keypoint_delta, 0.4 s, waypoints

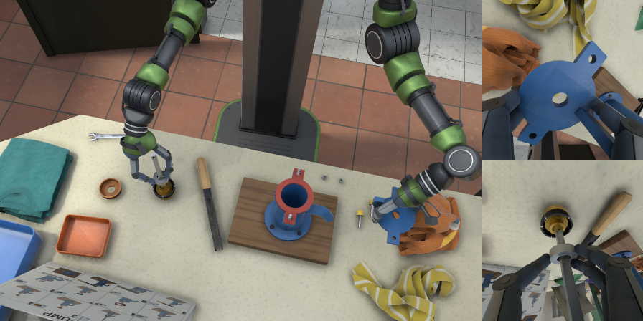R -217 1172 558, 38 82 -43, 85 -12 52, 30, tips 0 -25 145, 12 25 147, -12 19 145. L 388 1116 424, -18 98 -9, -92 -20 -32, 66, tips 0 43 143, 12 -41 145, -12 -38 145. Camera 1277, 1 89 46, 100 -1 0

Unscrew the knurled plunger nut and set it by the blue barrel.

R499395501514498508489501493t500511497i500486496m500498499 L500498501514503504487497494t500471494i500521498m500515499
